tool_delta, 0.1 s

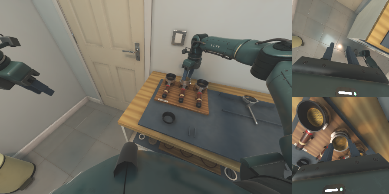R 266 346 540, 0 100 1, 81 0 58, 46. L -372 231 268, 5 95 30, 99 0 -17, 39. Base. Camera 457, 0 70 72, 100 0 0

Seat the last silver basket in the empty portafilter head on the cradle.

R499499513501499500501 L501500501500500500500 B500500500
